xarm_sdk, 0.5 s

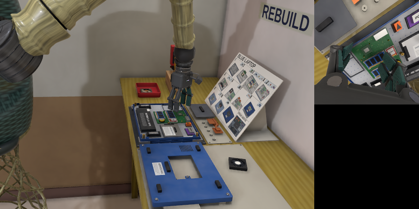R 727 -261 65, 0 0 -100, -100 -9 0, 76. Camera -240 -1053 607, 66 63 -40, 71 -71 5
arm.set_servo_cartesian([727.0, -261.4, 65.0, 179.8, 0.2, -84.8])
arm.set_gripper_position(577)

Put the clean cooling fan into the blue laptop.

arm.set_servo_cartesian([688.3, -382.5, 65.5, 179.7, -0.1, -104.2])
